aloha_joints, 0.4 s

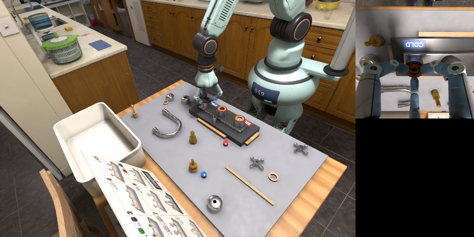R joints 14 24 120 2 31 -76, 402 -98 948, 0 0 -100, 49 87 0, 27, tips 0 -22 132, 18 10 132, -18 10 133. Torso joints 314. Base. Camera 896 406 1472, -41 -63 -66, -77 62 -12
[0.236, 0.412, 2.101, 0.042, 0.547, -1.330, 0.19, 0.000, -0.022, 0.132, 0.018, 0.010, 0.132, -0.018, 0.010, 0.133, 0.314, 0.000, 0.000, 0.000]

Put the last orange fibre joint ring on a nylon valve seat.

[0.236, 0.419, 2.102, 0.043, 0.537, -1.330, 0.08, 0.000, -0.020, 0.131, 0.013, 0.008, 0.129, -0.014, 0.007, 0.130, 0.314, 0.000, 0.000, 0.000]
